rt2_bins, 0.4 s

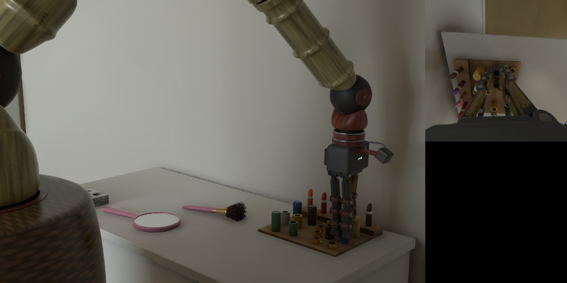R 701 -203 43, 0 0 -100, -99 -11 0, 18. Base. Camera -308 -874 477, 67 71 -21, 73 -69 -1

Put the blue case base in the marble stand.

0 128 129 155 128 128 128 239 128 128 128
